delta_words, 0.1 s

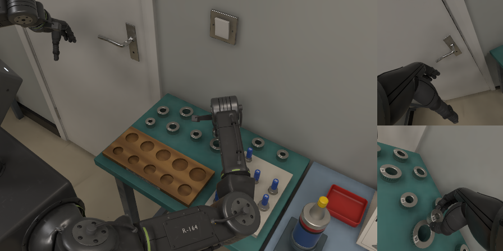R 88 793 744, 1 100 -1, 8 1 100, 26, tips 13 18 104, 19 56 105, 5 56 105, -8 33 51, -18 33 46. L -374 580 879, 0 100 -1, -25 -1 -97, 81, tips 13 10 103, 18 -89 104, 3 -90 105, -11 -90 102, -24 -88 86. Base. Camera 846, 0 72 69, 100 0 0

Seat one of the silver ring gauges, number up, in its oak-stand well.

R left 66 down 1 near 11 tipnear 1 ccw 1 close 15t501514497i499493498m500493498r500500498l500501498 L right 0 B500500500
